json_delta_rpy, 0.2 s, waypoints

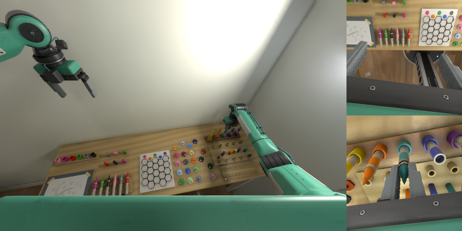R 665 -417 132, -1 0 -100, 17 -99 0, 14. L 502 366 599, 0 0 -100, 0 -100 0, 110. Base. Head 0 49. Camera 134 1 902, 65 0 -76, 0 -100 0

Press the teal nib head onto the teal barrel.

{"right": {"position": {"x": -4.9, "y": 0.7, "z": -26.3}, "rotation": {"roll": -0.1, "pitch": -0.3, "yaw": 0.0}, "grip": 0.08}, "left": {"position": {"x": -1.7, "y": 1.3, "z": 0.3}, "rotation": {"roll": 0.0, "pitch": -0.1, "yaw": 0.0}}, "base": {"forward": 0.1, "left": 0.3, "turn_left": 0.0}}
